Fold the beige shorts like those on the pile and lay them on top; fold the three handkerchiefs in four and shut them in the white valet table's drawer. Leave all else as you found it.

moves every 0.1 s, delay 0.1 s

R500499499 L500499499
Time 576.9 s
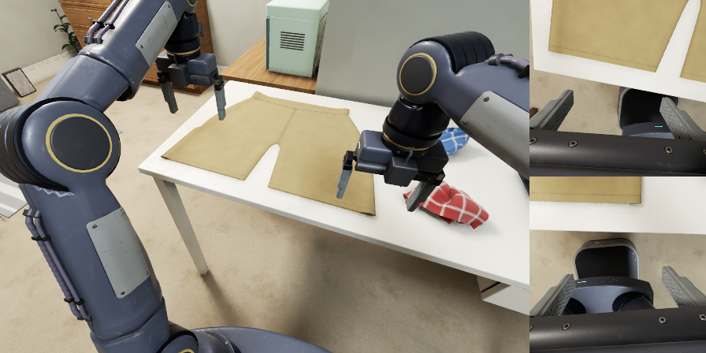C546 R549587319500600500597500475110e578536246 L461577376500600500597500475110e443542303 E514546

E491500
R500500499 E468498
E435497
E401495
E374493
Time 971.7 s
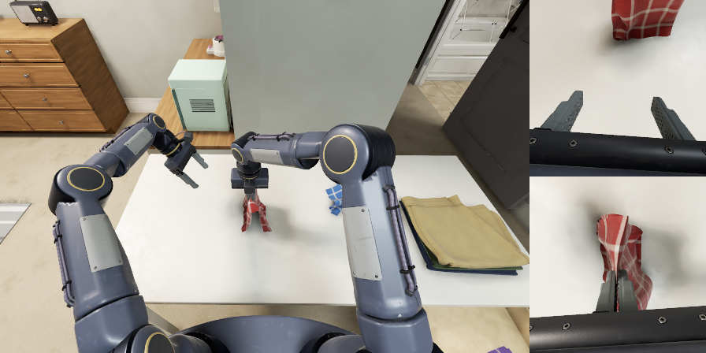C549 R489665372500600504600500500003e537568321 L444665394552585488478500402086e408597325 E500549

R501482498
R502482498
R503483498500501500500
R506483497501502500500
R509484496501503500500
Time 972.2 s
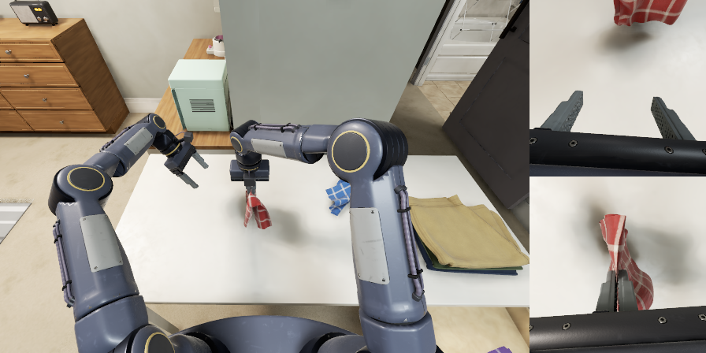C548 R489656371500600504600500499003e538564318 L444665394552585488478500402086e408597325 E500549

R512485494501503500500
R515486492501504500500
R517487491501503500500
R519486491501503500500e516489491
R520487490501503500500e517490491
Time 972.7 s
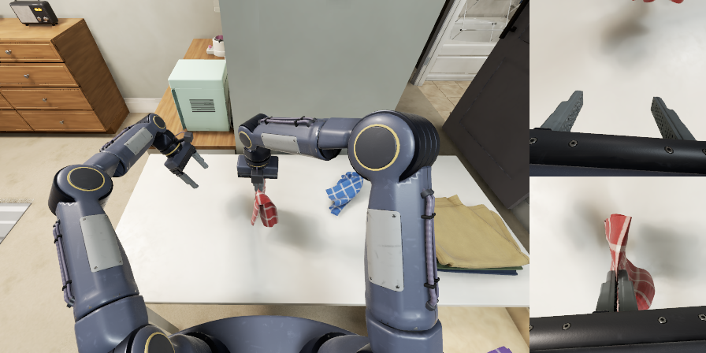C548 R496649368500600506600500494003e544557313 L444665394552585488478500402086e408597325 E500549

R520489490501503500500
R513493493
R505497497
hold
hold
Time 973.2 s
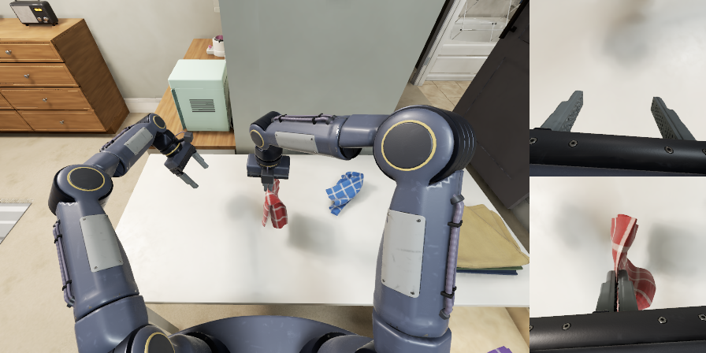C548 R502645365500600507600500490003e550552308 L444665395552585488478500402086e408597325 E500549

hold
hold
hold
R501499499500501500500
hold
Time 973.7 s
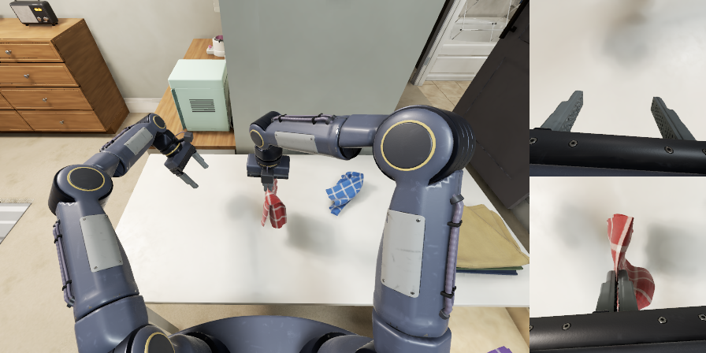C548 R502645365501600507600500490003e550552308 L444665394552585488478500402086e408597325 E500549

hold
hold
hold
hold
hold
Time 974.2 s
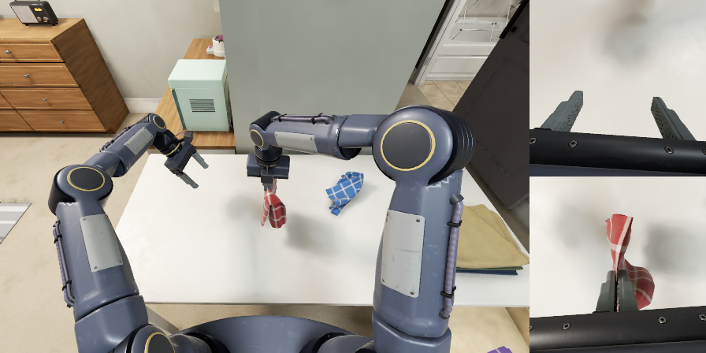C548 R502645365501600507599500490003e550552308 L444665394552585488478500402086e408597325 E500549

hold
hold
hold
hold
hold
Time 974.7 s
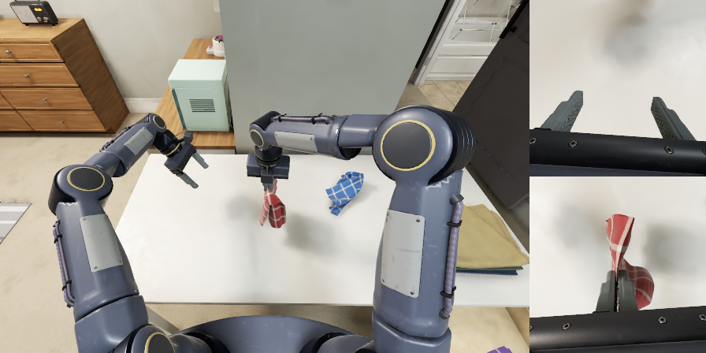C548 R502645365501600507599500490003e550552308 L444665394552585488478500402086e408597325 E500549

hold
R515498495500503500500
R529497491500505500500
R535496489500507500500
R535497488500507500500
R535497488500507500500
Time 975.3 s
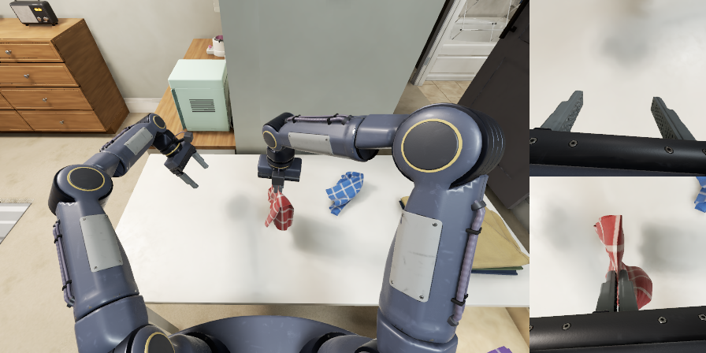C548 R512644362501600507599500483003e555549304 L443665394552585488478500402086e408597325 E500549

R535497487500507500500
R533497487500507500500
R533498487500507499500
R534498486500508499500
R532498486500508500500
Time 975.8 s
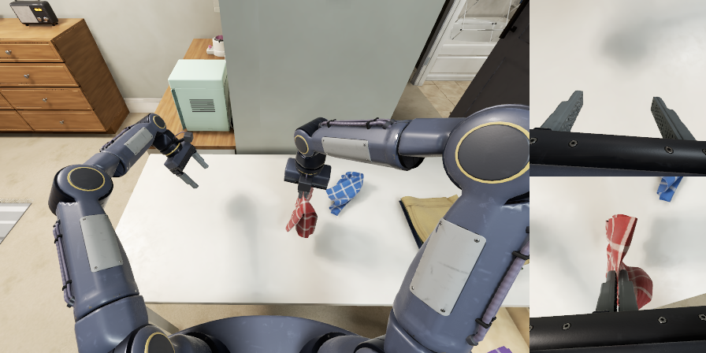C548 R529643356502600507596500471003e564544295 L443665395552585488478500402086e408597325 E500549

R532498486500507500500
R533498485500507500500
R532498484500507500500
R531498484500507500500
R531499484499507500500
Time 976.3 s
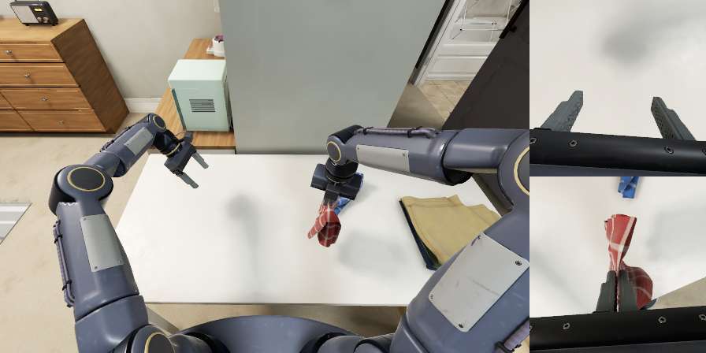C548 R546642348503600507591500459003e571541284 L443665395552585488478500402086e408597325 E500549

R530499484499507500500
R530499483500507499500
R529499483500507499500
R530499482500507500500
R529499482500507500500
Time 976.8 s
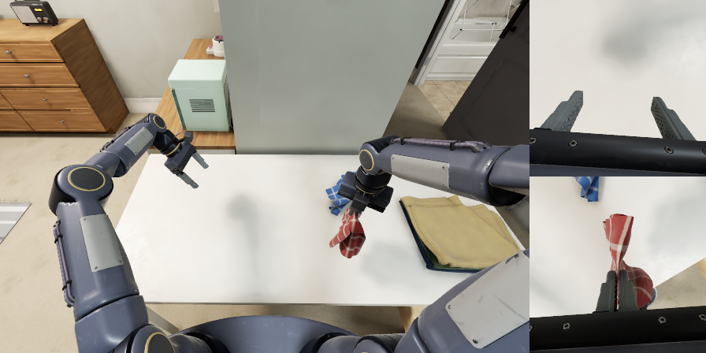C548 R562642340504600506585499447003e576538274 L443665395552585488478500402086e408597325 E500549

R529499481500508500500
R529499482500508500500
R530500481500508500500
R532500481500508499500
R532501480500508499500
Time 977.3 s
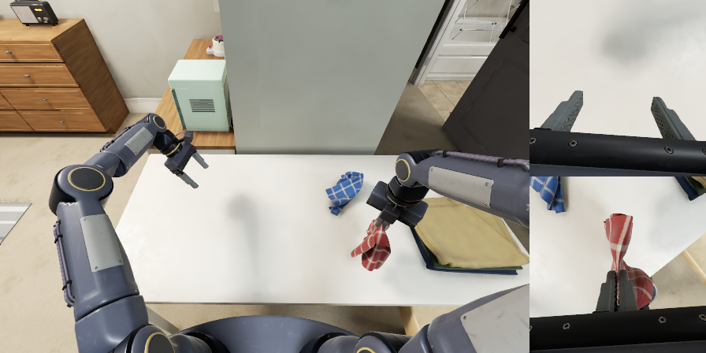C548 R578642331504600505577500436003e579537264 L443665395552585488478500402086e408597325 E500549

R533501479500508500500
R533501479500508500500
R533501479500508500500
R533501478500508500500
R533502478500509500500
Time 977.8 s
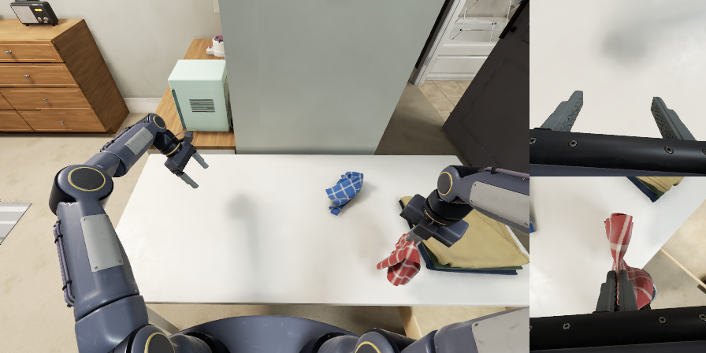C548 R593643321505600505568500426003e579537256 L443665395552585488478500402086e408597325 E500549

R532502477500509499500
R532502476500508499500
R530502476500508500500
R528502476500508500500
R526503475500508499500
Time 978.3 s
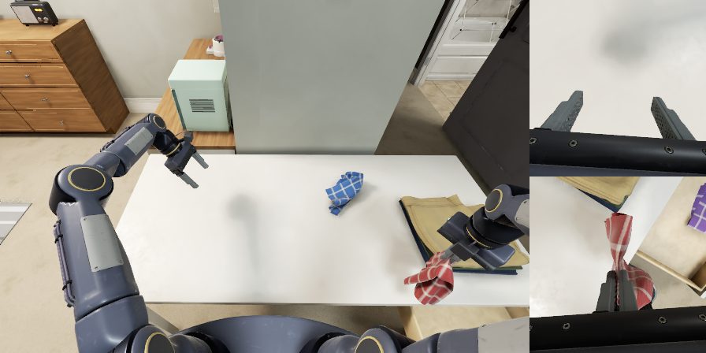C548 R611644308506600504554500416003e578536253 L443665395552585488478500402086e408597325 E500549

R525503474500508499500
R523503474500508500500
R521503473500508500500
R518503472500508500500
R514503472500508500500
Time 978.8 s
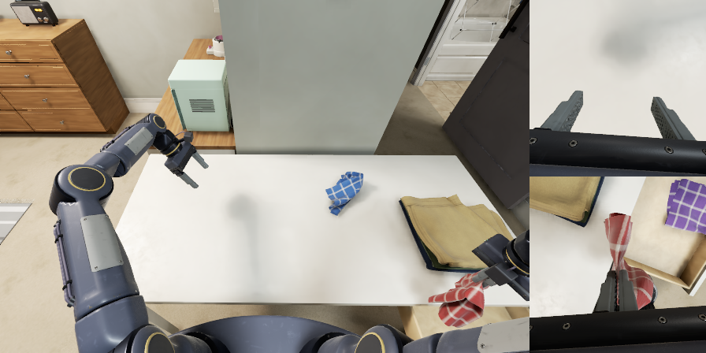C548 R624646295507600503542500409003e578536252 L443665395552585488478500402086e408597325 E500549

R511504472500508500500
R508504471500508500500
R505504470499508500500
R503504469499508500500
R503505468500508500500
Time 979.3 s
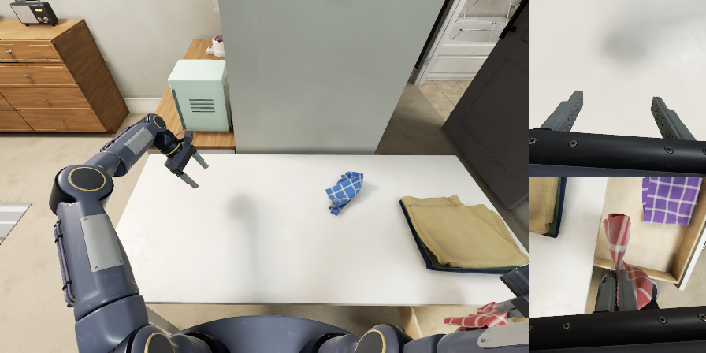C548 R629648280507600502528500404003e577536250 L443665395552585488478500402086e408597325 E500549

R503506467500508501500
R503508466500508501500
R503509466500507501500
R503509465500507501500
R503508465499507501500
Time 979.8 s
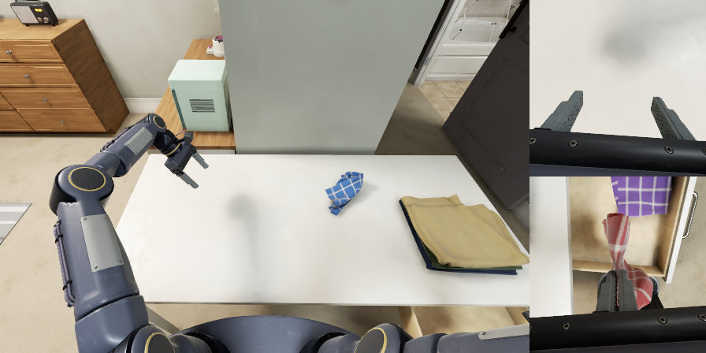C548 R631652263506600501514500401003e577536250 L443665395552585488478500402086e408598325 E500549

R504509464499508500500
R504509465500508500500
R503509465500507501500
R503509466500505501500
R501510467500503500500
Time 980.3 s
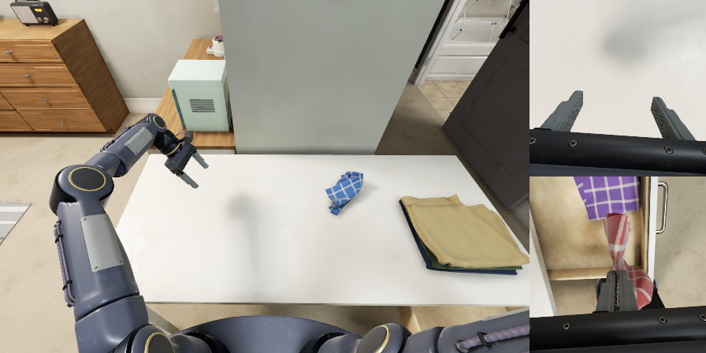C548 R632657245504600500501500400003e582538257 L443665395552585488478500402086e408598325 E500549

R500510467
R499510466
R497510467
R496511467
R496511468
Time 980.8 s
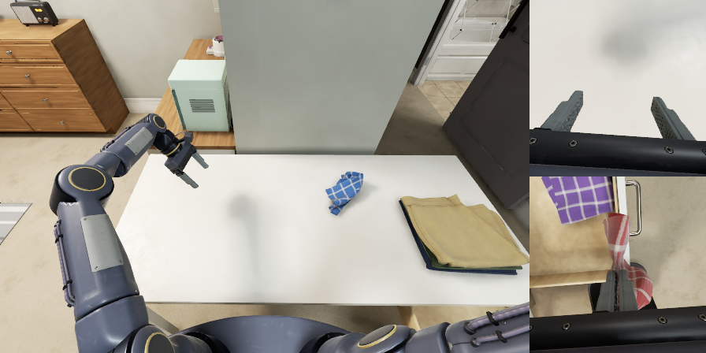C548 R632663227504600500498500400003e593544260 L443665395552585488478500402086e408598325 E500549

R497506480
hold
hold
hold
R500500499
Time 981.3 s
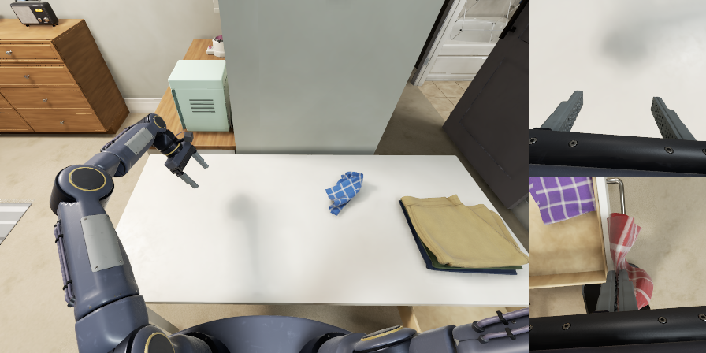C548 R631666219504600500498500400003e598547259 L443665395552585488478500402086e408598326 E500549

hold
hold
hold
hold
hold
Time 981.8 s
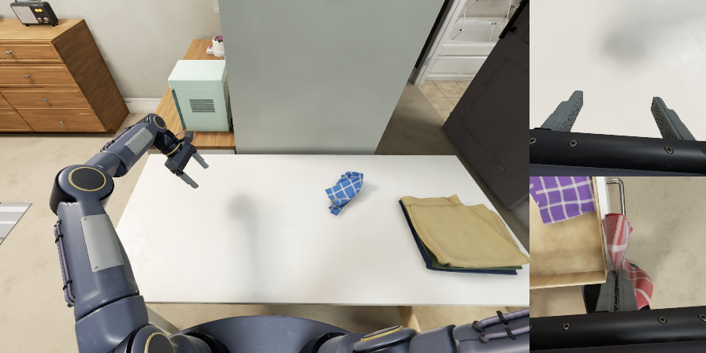C548 R631666219504600500498500400003e598547259 L443665395552585488478500402086e408598325 E500549

hold
hold
hold
hold
hold
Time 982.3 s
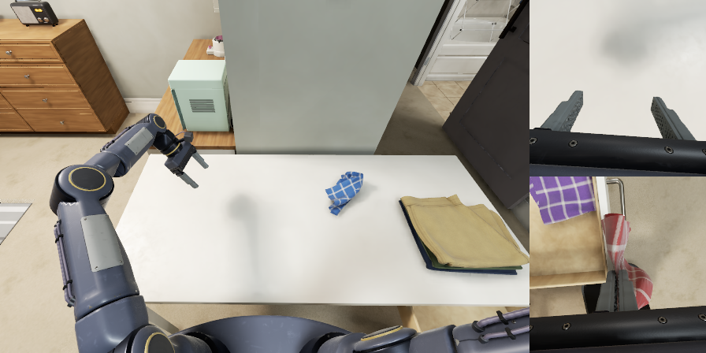C548 R631666219504600500498500400003e598547259 L443665395552585488478500402086e408598325 E500549

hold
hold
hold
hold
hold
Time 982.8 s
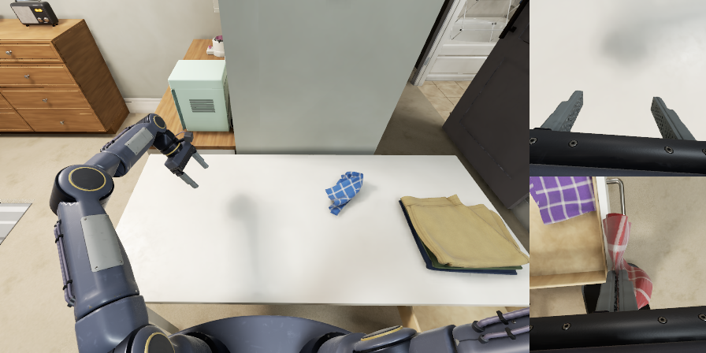C548 R631666219504600500498500400003e598547259 L443665395552585488478500402086e408598325 E500549

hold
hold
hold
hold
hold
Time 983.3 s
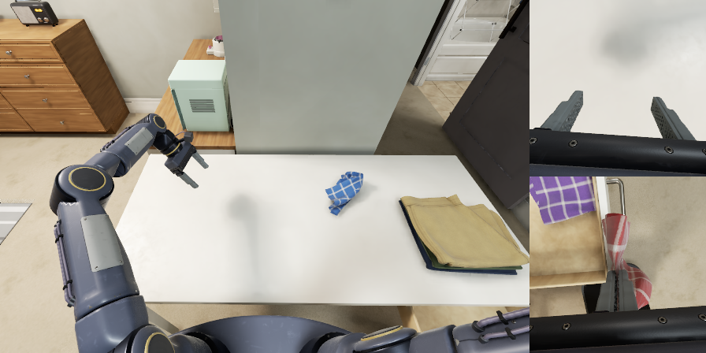C548 R631666219504600500498500400003e598547259 L443665395552585488478500402086e408598325 E500549

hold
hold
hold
R500508499
R500516499
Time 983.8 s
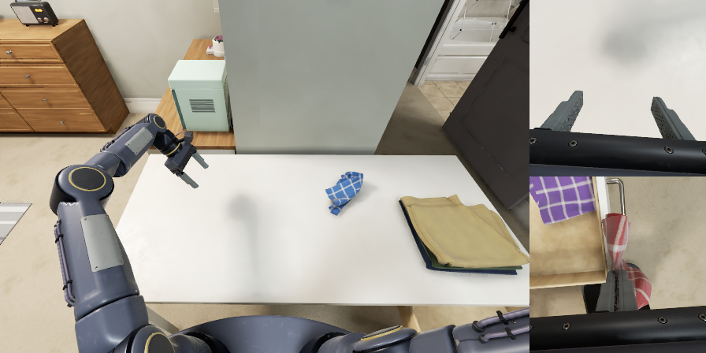C548 R631666219504600500498500400003e598547259 L443665395552585488478500402086e408598325 E500549

R501519499500500501500
R501517499
R501515500
R500513502
R500512506
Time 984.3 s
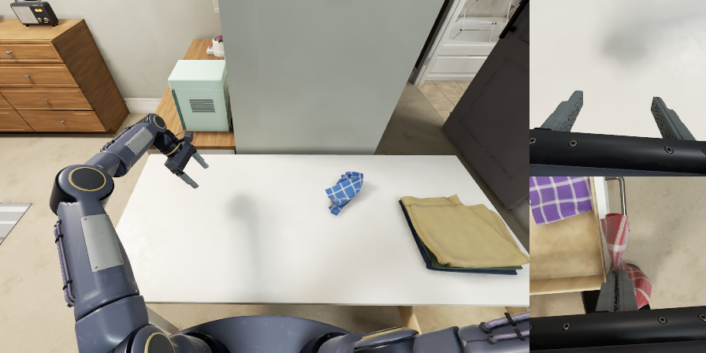C548 R632674219503600500498500400003e606553259 L443665395552585488478500402086e408598325 E500549

R500511511
R500510515
R499509518
R499508518
R500509517
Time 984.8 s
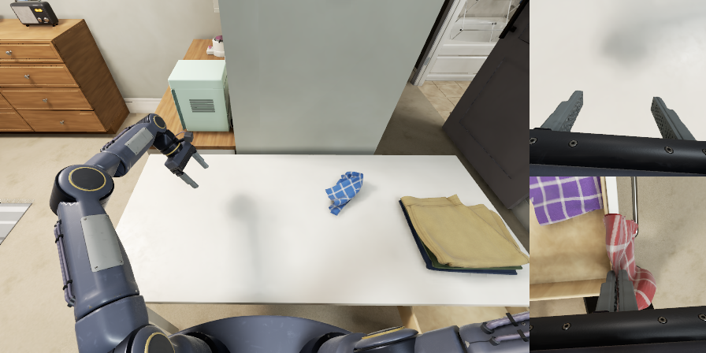C548 R632680226503600500498500400003e608555261 L443665395552585488478500402086e408598325 E500549

R500510516
R500510515
R499510514
R499510513
R500510513
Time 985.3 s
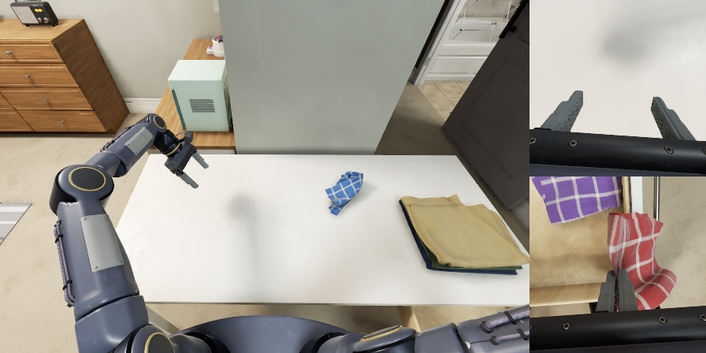C548 R632686235503600500498500400003e610558264 L443665395552585488478500402086e408598325 E500549

R500511514
R500511513
R500510513
R500511513
R500511513
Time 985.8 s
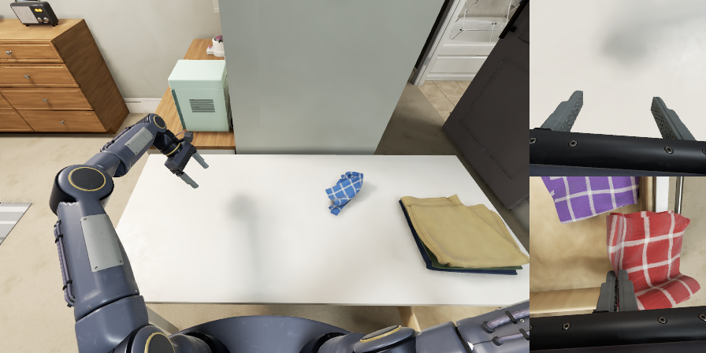C548 R632691241503600500498500400003e612561266 L443665395552585488478500402086e408598325 E500549

R500511514
R500510514
R499510514
R499511513
R500511513
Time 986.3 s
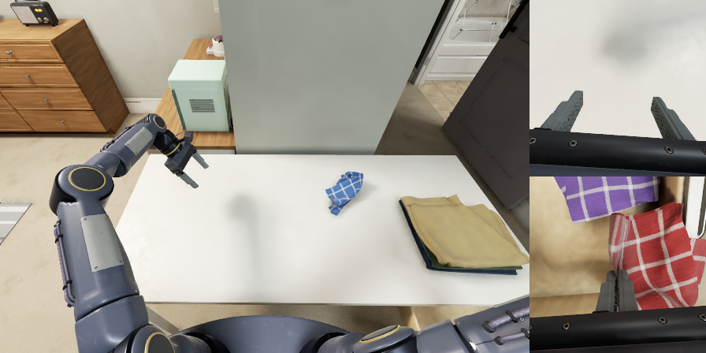C548 R632698250503600500498500400003e615565269 L443665395552585488478500402086e408598325 E500549

R500511513
R499511513
R500510512
R500511513
R500511512
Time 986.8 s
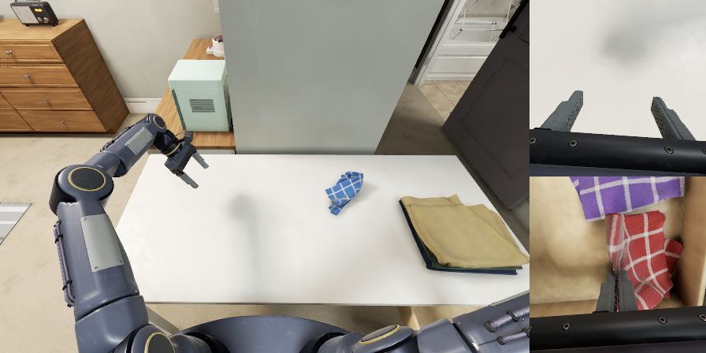C548 R632704257503600500498500400003e617570272 L443665395552585488478500402086e407597325 E500549

R499512512
R500512512
R500512512
R499512512
R499513512
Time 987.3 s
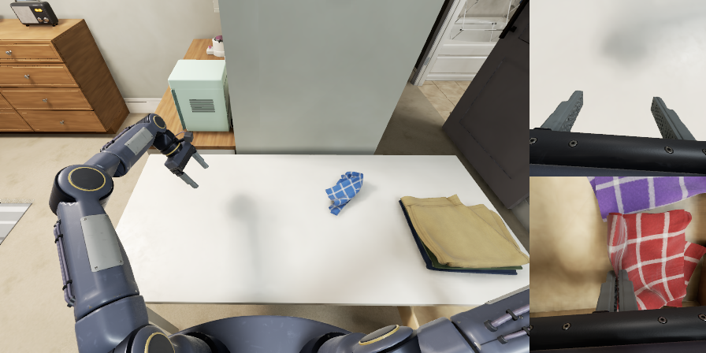C548 R632711264503600500498500400003e620575274 L443665395552585488478500402086e407597325 E500549

R500512511
R500507507
R500502502
hold
hold
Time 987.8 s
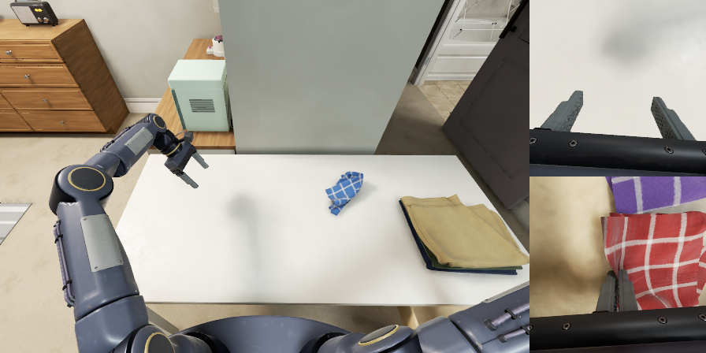C548 R632716268503600500498500400003e622580276 L443665395552585488478500402086e407597325 E500549

hold
R499499499
R499500500
R499503502
R499505503
R499505503
R500503502500500500510
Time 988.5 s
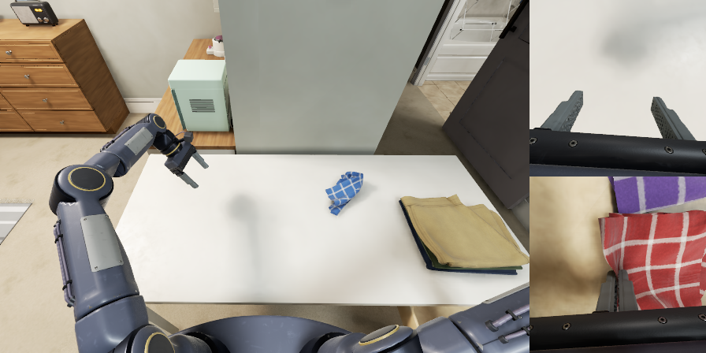C548 R632717269503600500498500400003e622581276 L443665395552585488478500402086e407597325 E500549

hold
hold
hold
hold
hold
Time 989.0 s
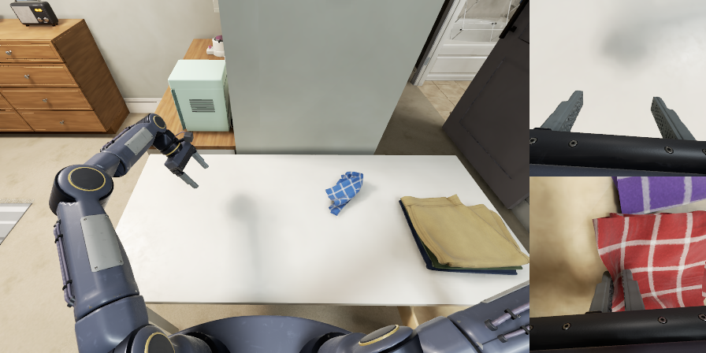C548 R632718270503600500498500400013e622582277 L443665395552585488478500402086e407597325 E500549

R499499500500500499508
R499499502
R499499503500500500508
R500500505
R500500505
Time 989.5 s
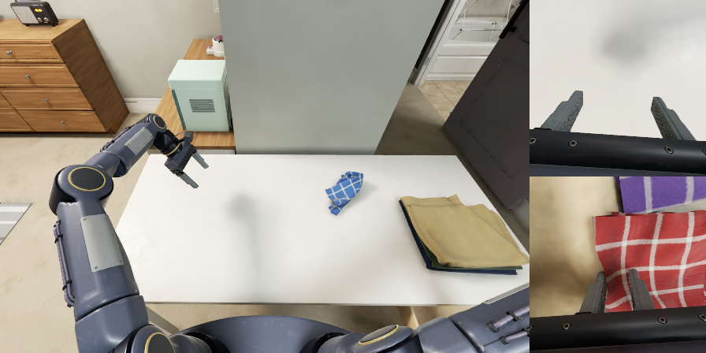C548 R632718271504600500498500400027e622581277 L443665395552585488478500402086e407597325 E500549

R499500504
R499496502
R500490500
R500484500
R499481499
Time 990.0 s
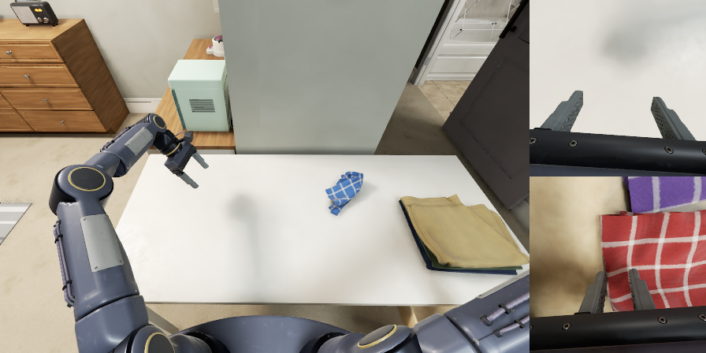C548 R632716273504600500498500400029e620580281 L443665395552585488478500402086e407597325 E500549

R499478499
R500473499
R500470499500500500512
R499467499
R501467494500500500532
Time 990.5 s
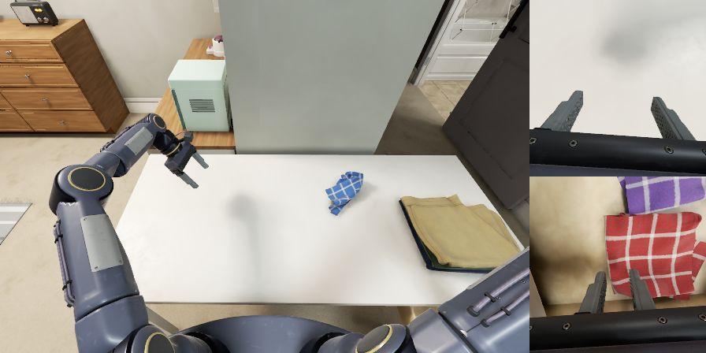C548 R632703273504600500498500400029e612570286 L443665395552585488478500402086e407597325 E500549

R504470486
R506474477500500500540
R508477472500500500532e494488490
R509481469500500500527
R508487470
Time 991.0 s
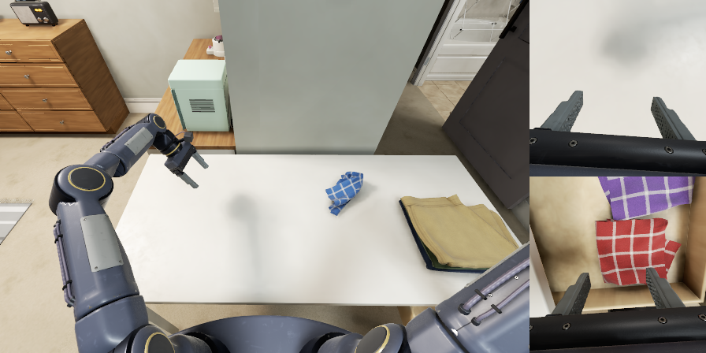C548 R635688265504600500498500400077e604559283 L443665395552585488478500402086e407597325 E500549

R505493476
hold
R500499497
hold
R500500499
